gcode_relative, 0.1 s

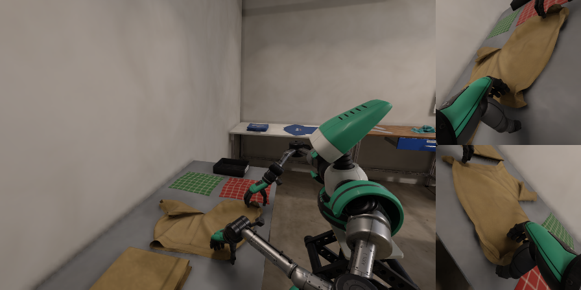R 422 -151 42, 0 1 -100, 97 26 0, 71, tips 15 4 124, 21 89 126, 4 90 126, -13 89 122, -27 88 109. L 522 210 37, 0 0 -100, -63 77 0, 71, tips 15 -4 125, 21 -89 126, 4 -90 125, -12 -90 121, -28 -91 108. Base. Camera 407 884 681, 20 -94 -29, -98 -20 -1

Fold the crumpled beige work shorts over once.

T1 G91 G1 X0.1 Y-1.0 Z8.6 A0.0 B0.0 C0.0 S70.9
T2 G91 G1 X-0.4 Y2.3 Z8.6 A0.5 B-0.1 C0.5 S71.1
